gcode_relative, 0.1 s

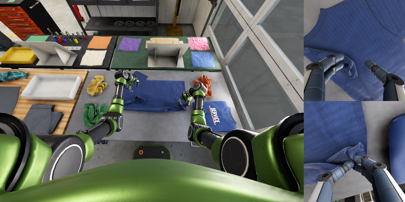R 508 -281 853, -24 1 -97, -30 -95 7, 0, tips 0 -9 144, 12 5 146, -12 4 146. L 663 162 913, 0 0 -100, 69 -73 0, 51, tips 0 34 145, 12 -33 147, -12 -33 147. Base. Head 0 62. Camera 100 -1 1722, 47 0 -88, 0 -100 0

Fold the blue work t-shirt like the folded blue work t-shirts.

T1 G91 G1 X-11.3 Y0.2 Z5.0 A0.0 B-1.9 C0.4 S0.0
T2 G91 G1 X0.0 Y0.0 Z0.0 A0.0 B0.0 C0.0 S50.4
